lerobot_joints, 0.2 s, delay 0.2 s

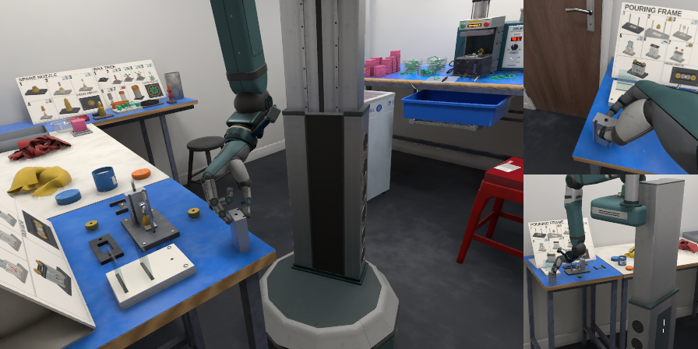R joints 0 94 96 -58 49, 542 36 869, 33 45 -83, 80 -60 0, 8, tips 15 30 124, 16 64 125, 7 43 74. Torso joints 965. Base. Camera 969 345 1164, -80 -46 -39, -46 88 -10
{"j1.pos": -0.1, "j2.pos": 93.8, "j3.pos": 95.7, "j4.pos": -58.0, "j5.pos": 48.5, "grip.pos": 9, "thumb_x.pos": 15.5, "thumb_y.pos": 30.1, "thumb_z.pos": 124.2, "index_x.pos": 15.7, "index_y.pos": 63.6, "index_z.pos": 125.1, "middle_x.pos": 6.5, "middle_y.pos": 43.3, "middle_z.pos": 74.2, "t1.pos": 965.3, "forward.pos": 0.0, "left.pos": 0.0, "turn_left.pos": 0.0}

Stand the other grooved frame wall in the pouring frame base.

{"j1.pos": -1.1, "j2.pos": 88.2, "j3.pos": 95.9, "j4.pos": -44.1, "j5.pos": 26.3, "grip.pos": 0, "thumb_x.pos": 15.5, "thumb_y.pos": 34.1, "thumb_z.pos": 123.4, "index_x.pos": 15.6, "index_y.pos": 60.1, "index_z.pos": 124.3, "middle_x.pos": 6.5, "middle_y.pos": 43.3, "middle_z.pos": 71.3, "t1.pos": 965.3, "forward.pos": 0.0, "left.pos": 0.0, "turn_left.pos": 0.0}
